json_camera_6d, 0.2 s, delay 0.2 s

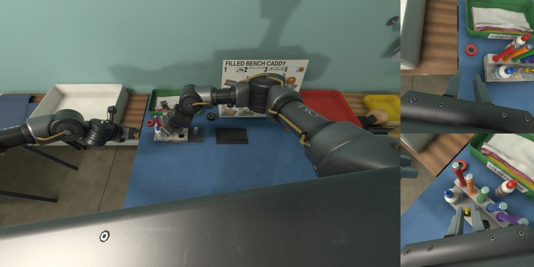R -154 -23 725, -41 19 89, 58 -70 42, 16. L -317 -16 704, 13 -6 99, 98 18 -12, 28. Camera 702, 0 -51 -86
{"right": {"position": [-0.154, -0.023, 0.725], "rotation": [-0.702, -0.690, -0.174, 0.583, -0.698, 0.416], "gripper": 0.016}, "left": {"position": [-0.317, -0.016, 0.704], "rotation": [0.173, -0.981, -0.083, 0.976, 0.182, -0.117], "gripper": 0.028}}

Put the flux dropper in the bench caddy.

{"right": {"position": [-0.154, -0.023, 0.725], "rotation": [-0.702, -0.692, -0.168, 0.583, -0.694, 0.422], "gripper": 0.028}, "left": {"position": [-0.317, -0.016, 0.704], "rotation": [0.173, -0.981, -0.083, 0.976, 0.182, -0.117], "gripper": 0.028}}
